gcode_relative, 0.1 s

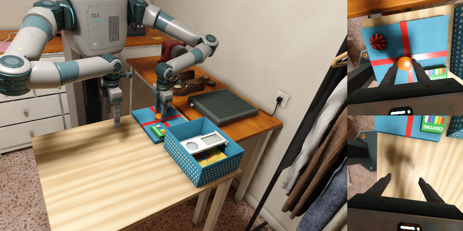R 410 -161 121, 0 0 -100, 97 -24 0, 98. L 451 106 45, 0 0 -100, 97 -23 0, 50. Base. Camera 1178 -658 765, -53 64 -56, 71 69 12

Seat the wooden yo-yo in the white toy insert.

T2 G91 G1 X-0.1 Y-0.1 Z3.0 A0.0 B0.0 C0.0 S41.7
